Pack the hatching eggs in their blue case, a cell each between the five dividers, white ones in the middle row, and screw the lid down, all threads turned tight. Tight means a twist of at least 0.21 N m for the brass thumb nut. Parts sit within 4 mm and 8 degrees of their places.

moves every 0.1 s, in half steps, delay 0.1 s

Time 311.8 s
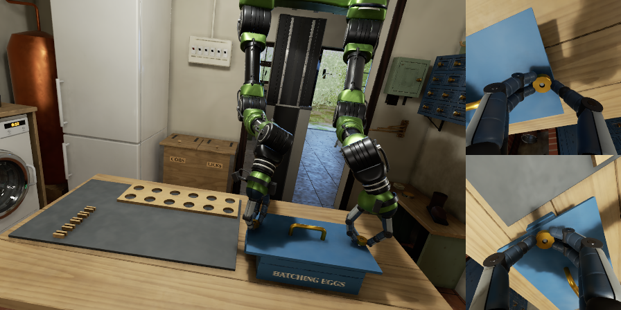C519 R527598405502600504536495593020t500482644i512517646m488520646e522535505 L602598397497600502588504453021t500519645i512481646m488481646e612528487

R494498501498564500500 L500498498500590500500
R494498501500602500500 L500498498500612500500
R496498501500616500500 L500498498498618500500t500492497i500508498m500507498
R497498503500622502500 L500498502498620502500
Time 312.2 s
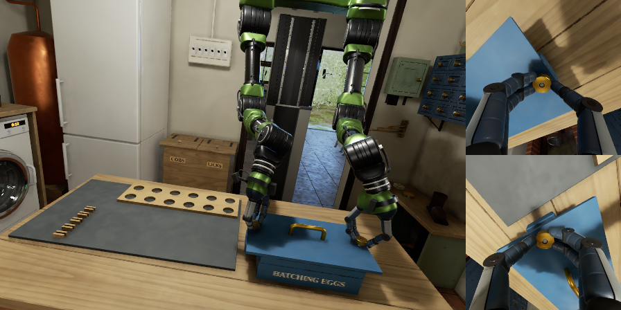C519 R527599405503600503563495578020t500482644i512517646m488520646e525533501 L602598397498600504556505417021t500519645i512481646m488481646e616533493

R497498503499602504500 L500498502496600501500
R498498502499566504500 L500500502498564502500
hold
hold
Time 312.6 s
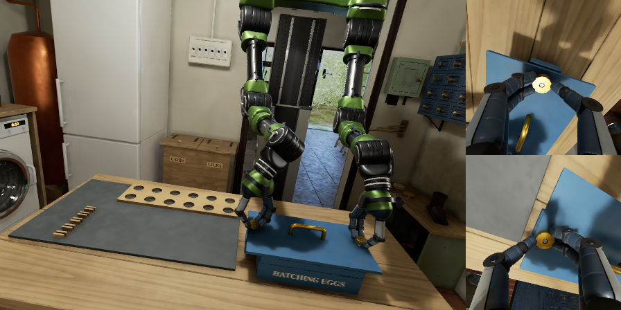C519 R527599405504600501593496536020t500482644i512518646m488520646e527529495 L602598397500600504508504400021t500519645i512481646m488481646e619535497

hold
hold
Rt500511496i500491497m500488496 L500498502t500493498i500507498m500505498
R496496499500494498500t500504499i500497499m500496499 L502496502500492500500t500498499i500502499m500502499
